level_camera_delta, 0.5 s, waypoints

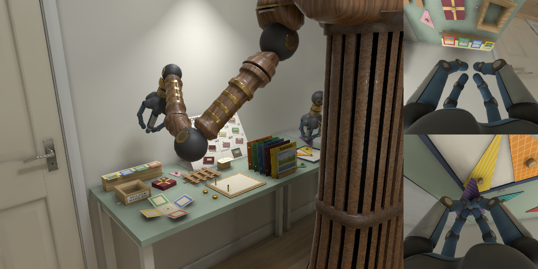R 620 569 1878, -5 91 41, -82 -27 50, 8, tips 0 -14 178, 14 0 178, 0 14 178, -14 0 178. L -256 346 1415, -46 85 27, 0 31 -95, 24, tips 0 22 179, 22 0 179, 0 -22 179, -21 0 179. Camera 646, -1 27 96, 100 5 0

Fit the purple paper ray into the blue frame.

R520503456482557518492t500512493i481500488m500481488r519500488 L500500500500500500501t500500501i500500500m500500501r500500500
